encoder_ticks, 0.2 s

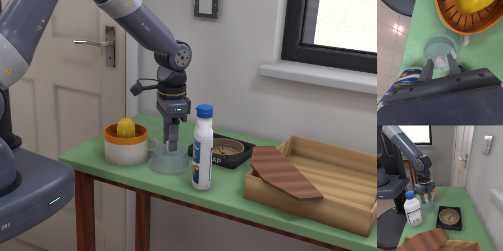R joints -69 43 89 0 48 19, 227 427 781, 0 0 -100, -77 64 0, 37. Torso joints 411. Base. Camera 867 -544 1277, -48 80 -36, 85 53 4
1267,2538,3059,2048,2591,2261,37,411,0,0,2048

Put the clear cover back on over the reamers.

1267,2539,3057,2048,2594,2261,0,411,0,0,2048
